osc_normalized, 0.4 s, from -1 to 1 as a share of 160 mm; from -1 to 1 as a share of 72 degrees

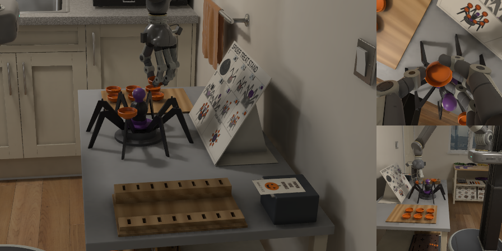R 587 93 175, 1 -1 -100, 50 -87 2, 49, tips 0 -37 175, 30 7 177, 0 36 178, -30 24 178. Base. Camera 263 -1825 781, 20 91 -37, 98 -21 3

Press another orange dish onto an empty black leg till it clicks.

[0.116, -0.617, -0.037, -0.011, -0.005, -0.007, 0.54, 0.000, -0.021, 0.012, 0.000, 0.015, 0.004, 0.000, 0.017, 0.005, 0.000, 0.007, 0.006, 0.000, 0.000, 0.000]
